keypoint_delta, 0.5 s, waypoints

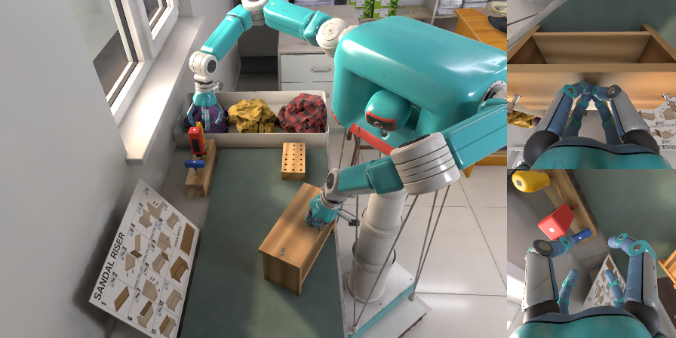R -223 796 1113, -10 99 -12, 23 -10 -97, 66, tips 0 -40 123, 40 0 123, 0 39 123, -39 0 123. L 114 897 723, -30 94 18, 20 25 -95, 0, tips 0 3 122, 6 0 122, 0 -4 123, -6 0 123. Base. Camera 1090, -5 68 73, 100 7 0

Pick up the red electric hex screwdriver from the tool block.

R453542558504502489451490496t500500500i499500501m500500500r500500500 L500504499501500500501500500t500469472i459500455m500541452r542500452 B500500500
